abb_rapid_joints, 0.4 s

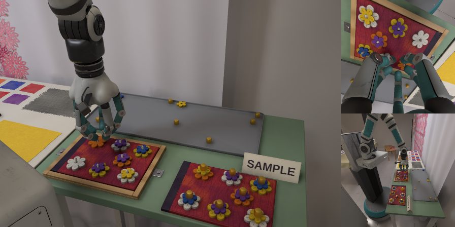R joints -25 23 132 0 26 -54, 407 159 72, 0 0 -100, 20 98 0, 27, tips 0 -22 146, 21 -7 146, 13 17 147, -12 17 146, -21 -7 146. Torso joints 696. Base. Camera 65 -366 491, 63 56 -53, 65 -76 -3
MoveAbsJ [-24.6,22.9,131.8,-0.3,25.5,-53.7], vmax, fine, tool0;
g_MoveTo 27.1;
Set_thumb [0.0,-21.8,146.5];
Set_index [20.6,-6.8,146.4];
Set_middle [13.0,17.3,146.7];
Set_ring [-12.4,17.2,146.2];
Set_little [-20.6,-6.9,146.4];
Set_torso [695.7];
Set_base [0.0,0.0,0.0];

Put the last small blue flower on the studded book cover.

MoveAbsJ [-28.2,32.6,113.2,0.1,34.3,-56.6], vmax, fine, tool0;
g_MoveTo 27.3;
Set_thumb [0.0,-21.9,146.5];
Set_index [21.1,-7.1,146.4];
Set_middle [13.2,17.5,146.7];
Set_ring [-12.2,17.0,146.1];
Set_little [-20.9,-7.1,146.4];
Set_base [-0.1,0.0,0.0];
